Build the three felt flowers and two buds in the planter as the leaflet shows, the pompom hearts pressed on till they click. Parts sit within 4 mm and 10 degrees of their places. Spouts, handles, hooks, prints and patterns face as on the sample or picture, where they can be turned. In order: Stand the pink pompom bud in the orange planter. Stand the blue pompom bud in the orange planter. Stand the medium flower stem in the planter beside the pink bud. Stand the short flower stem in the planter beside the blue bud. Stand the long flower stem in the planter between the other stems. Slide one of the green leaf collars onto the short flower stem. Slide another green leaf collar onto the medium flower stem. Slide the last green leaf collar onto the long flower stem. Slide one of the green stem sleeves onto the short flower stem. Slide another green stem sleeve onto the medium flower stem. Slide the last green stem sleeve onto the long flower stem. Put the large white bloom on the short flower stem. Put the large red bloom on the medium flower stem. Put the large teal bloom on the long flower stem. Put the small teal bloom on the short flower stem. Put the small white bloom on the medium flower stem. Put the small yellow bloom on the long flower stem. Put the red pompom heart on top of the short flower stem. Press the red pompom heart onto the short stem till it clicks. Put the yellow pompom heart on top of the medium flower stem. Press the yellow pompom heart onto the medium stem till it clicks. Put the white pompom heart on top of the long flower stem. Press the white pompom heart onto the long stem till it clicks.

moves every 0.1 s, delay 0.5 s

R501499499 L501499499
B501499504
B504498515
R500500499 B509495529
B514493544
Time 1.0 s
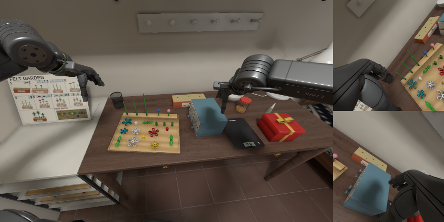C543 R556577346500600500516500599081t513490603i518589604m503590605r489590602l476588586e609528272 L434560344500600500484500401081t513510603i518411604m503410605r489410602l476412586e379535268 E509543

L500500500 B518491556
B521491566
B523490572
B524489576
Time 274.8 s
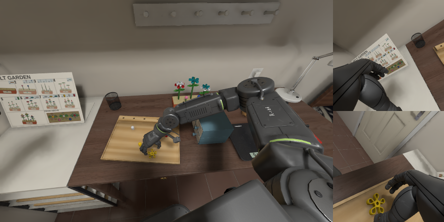C546 R483633317500600500408500461051t512508605i520571606m505571606r492534555l482533550e571559326 L385558296500600500535500406081t513510603i518411604m503410605r489410602l476412586e376533203 E479546

R501507500
hold
hold
hold
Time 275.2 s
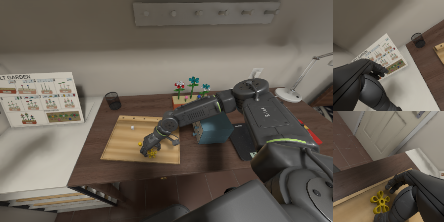C546 R483639317500600500408500461051t512508605i520571606m505571606r492534555l482533550e569561327 L385558296500600500535500406081t513510603i518411604m503410605r489410602l476412586e376533203 E479546

Rt500502500i500499500m500497500
Rt500507500i500493500m500495500
R501499499t500509500i500491500m500495500
Rt500504500i500496500m500495500
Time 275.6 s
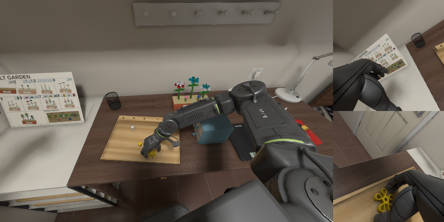C546 R483641317500600500408500461051t512508605i520571606m505571605r492534555l482533550e568562327 L385558296500600500535500406081t513510603i518411604m503410605r489410602l476412586e376533203 E479546

Rt501500500m500499500
Rt501504499i500498499m500498499r500500499l500500499
Rr500500497l500500498
Rt500505499i500497499
Ri500497500m500498500l500500498
Rr500501498l500500498
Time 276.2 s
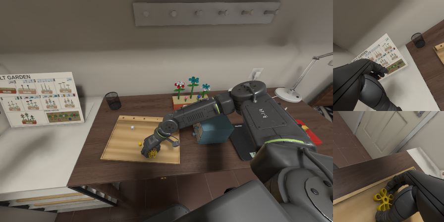C546 R483641317500600500408500461041t512512605i520565606m505566606r492534555l482533550e569562327 L385558296500600500535500406081t513510603i518411604m503410605r489410602l476412586e376533203 E479546

hold
hold
R501492500500501500500
R502484502500503500500
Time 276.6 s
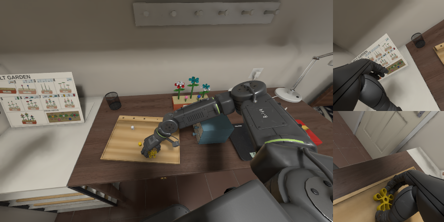C546 R483641317500600500408500461039t513513604i520565605m505566605r492534553l482533548e569562327 L385558296500600500535500406081t513510603i518411604m503410605r489410602l476412586e376533203 E479546

R508473511500505501500
R515468520500507501500
R518469525500511502500
R518474525500516502500
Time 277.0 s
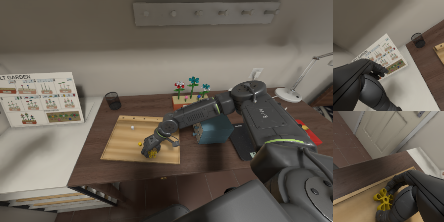C546 R483640317500600500408500461039t512514604i520564605m505565605r492535551l482533546e569562327 L385558296500600500535500406081t513510603i518411604m503410605r489410602l476412586e376533203 E479546

R518479525500521503500e525485490
R519480527500524503500
R522479531500524503500t500504500i500497500m500498500
R525476536500524503500
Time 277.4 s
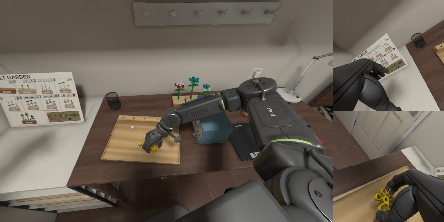C546 R486631322499600500405499468038t512514604i520564605m505565605r492535551l482533546e575557325 L385558296500600500535500406081t513510603i518411604m503410605r489410602l476412586e376533203 E479546

R528475539501524503500
R529473541501525504500
R530473542501525504500
R530473543501524503500t500505499i499497499m500497499
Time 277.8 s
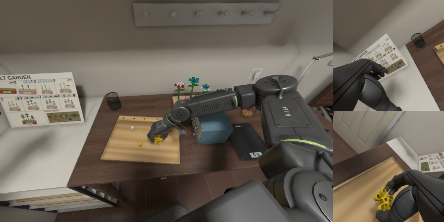C546 R492625331496600501400496492038t512514604i520564605m505565605r492535551l482533546e583553321 L385558296500600500535500407081t513510603i518411604m503410605r489410602l476412586e375533202 E479546

R530474543501524503500
R530473543501524503500e514492488
R529474542501525503500e511490490
R530473543501525503500
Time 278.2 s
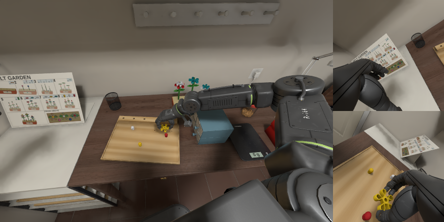C546 R500617344492600503402492519037t512514604i520563606m505564605r492535551l482533546e593551316 L385559296500600500535500406081t513510603i518411604m503410605r489410602l476412586e375533202 E479546

R529474543502524502500
R530473543503524502500
R530474543503524502500
R530474543503525502500
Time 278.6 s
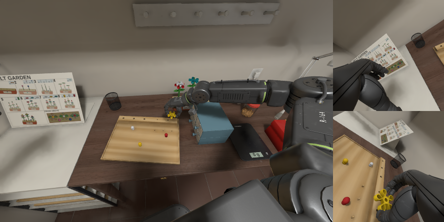C546 R510609358490599506411489545036t512515604i520563605m505563605r492535551l482533546e598549311 L385559296500600500535500406081t513510603i518411604m503410605r489410602l476412586e375533203 E479546

R530474543503525502500
R529474543504525501500
R529474543504524501500
R528475542504524501500
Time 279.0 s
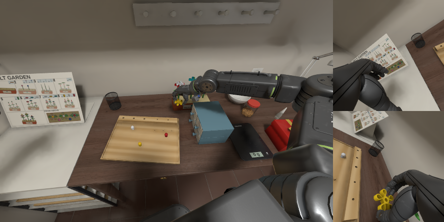C546 R519600372490599510427485566036t512515604i520563605m505563605r492535551l482533546e600546309 L385558296500600500535500406081t513510603i518411604m503410605r489410602l476412586e375533203 E479546

R526478539503524502500e490492508
R523481534503525502500e488491509
R519485528503524501500
R516487524504523501500
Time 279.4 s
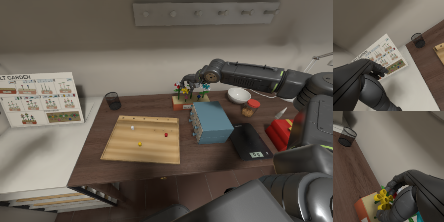C546 R530591389492598517451481585035t512515604i520563605m505563605r492535551l482533546e600545309 L385558296500600500535500406081t513510603i518411604m503410605r489410602l476412586e375533203 E479546

R516489524503518500500
R517490525502512500500
R515496522501507500500
R511501516501504500500
